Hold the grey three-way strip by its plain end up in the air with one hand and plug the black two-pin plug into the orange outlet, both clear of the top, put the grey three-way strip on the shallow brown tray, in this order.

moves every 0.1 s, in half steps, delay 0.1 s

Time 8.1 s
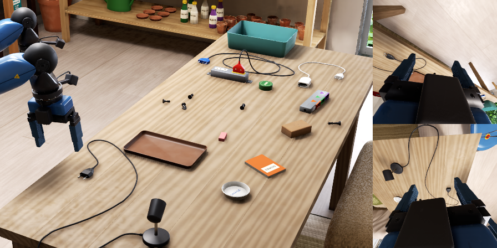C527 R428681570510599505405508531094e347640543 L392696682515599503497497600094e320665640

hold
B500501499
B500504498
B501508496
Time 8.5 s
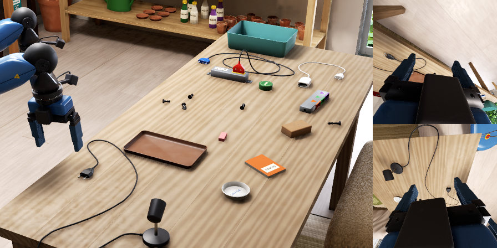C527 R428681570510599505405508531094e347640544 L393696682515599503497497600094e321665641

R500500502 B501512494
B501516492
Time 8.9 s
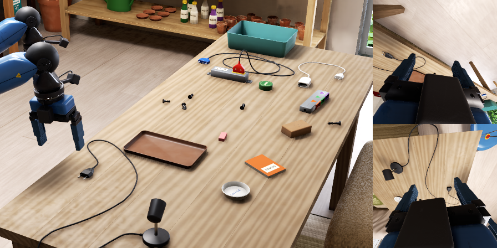C527 R429681572510599505406508533094e348640548 L396696686515599503499497600094e324665646

B503527486
B503531484
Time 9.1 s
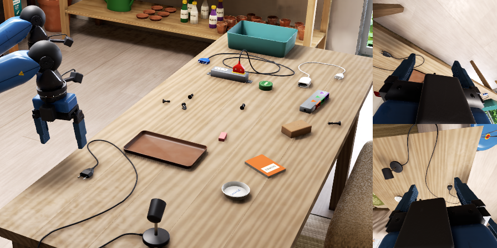C527 R430681575510599505407508535094e349640553 L400696689515599503501497600094e327665651

B503534482
B504537480
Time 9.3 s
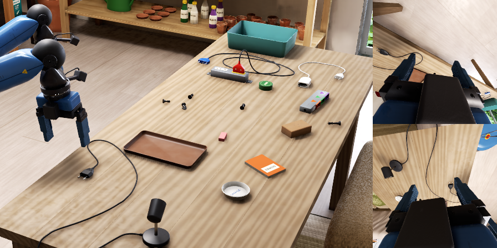C527 R432681578510599505407508537094e351640558 L405696692515599502504497600094e331665657

B504540479
B504543477
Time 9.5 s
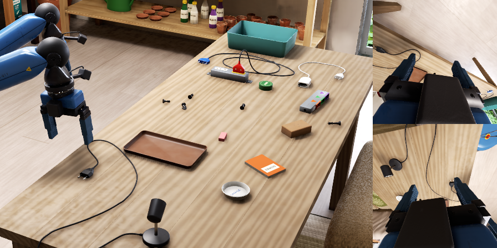C527 R434681581510599504409508540094e352640564 L410696697515599502507497600094e336665664

B505546476
B506549475
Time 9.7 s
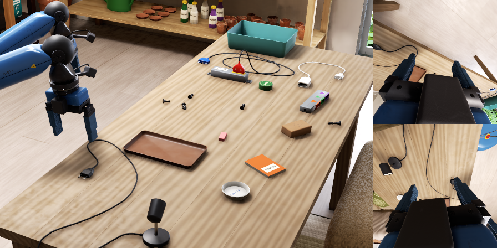C527 R436681585511599504410508543094e354640571 L417696701515599501510497599094e341665671

B506551473
B506553472
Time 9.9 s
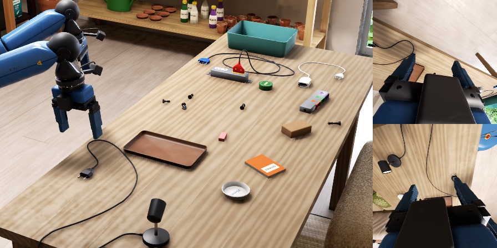C527 R440681589511599503412508547094e357640579 L425696706515599500514497599094e348665679

B506555471
B506557471
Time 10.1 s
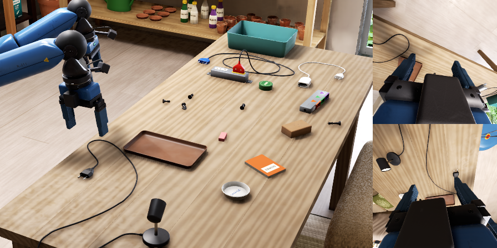C527 R443681594511599503414508551094e360640587 L434696711515599500519497598094e356665688

B506558470
B507559469
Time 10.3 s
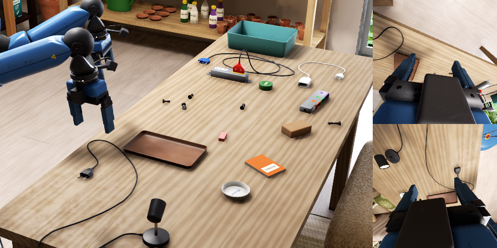C527 R447681598511599502417508555094e364640596 L443696716515599499523497597094e365665697

B507559468
B507560468
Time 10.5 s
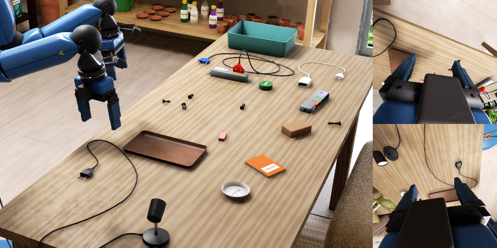C527 R451681603511599502419508559094e368640604 L453696721515599498528497596094e374665705

B507561468
B507562468
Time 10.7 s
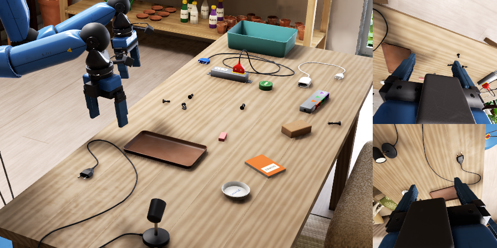C527 R456681607511599501423508563094e373640613 L464696725515599498533497594094e384665713

B507561468
B507561468
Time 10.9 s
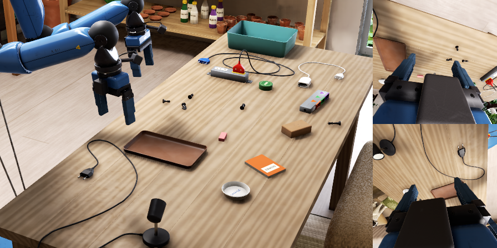C527 R461681611511599501426508567094e378640621 L475696728515599497537497593094e394665721

B507560469
B507559469
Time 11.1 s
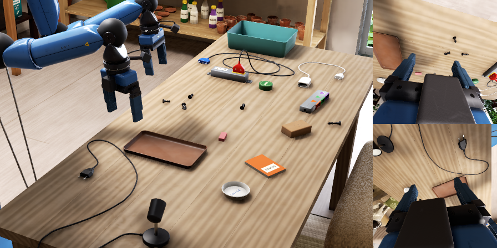C527 R466681615511599500429508570094e384640629 L485696732515599496542497591094e405665728

B506558470
B506556471
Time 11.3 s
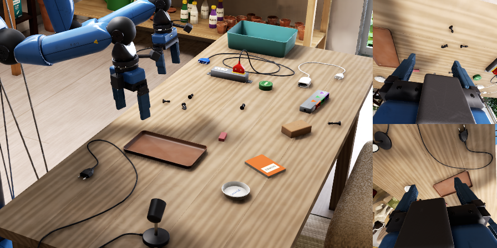C527 R471681619511599500433508573094e390640637 L496696734514599495546497589094e415665734

B506555471
B506553472
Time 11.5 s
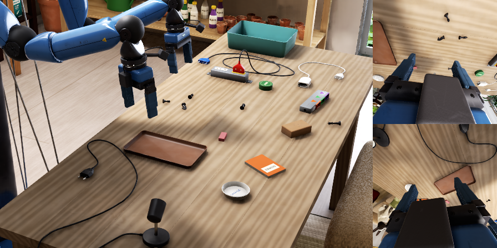C527 R476681622511599499436508576094e396640643 L506696736514599495550497586094e425665740

B505551473
B505549475
